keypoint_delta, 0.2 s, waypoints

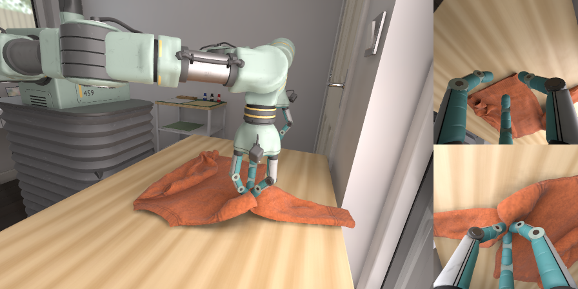R 85 238 415, 0 100 0, -76 0 65, 4, tips 0 -7 146, 9 8 147, -8 8 147. L 178 186 684, -1 100 0, 89 1 -46, 50, tips 0 33 147, 29 -17 146, -29 -16 146. Base. Camera 1050, 1 32 95, 100 -5 0

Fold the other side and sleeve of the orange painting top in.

R488478506496501504502501496t500507497i500498499m499496499 L500500500504500498496500502i500500500m500500500 B500500500
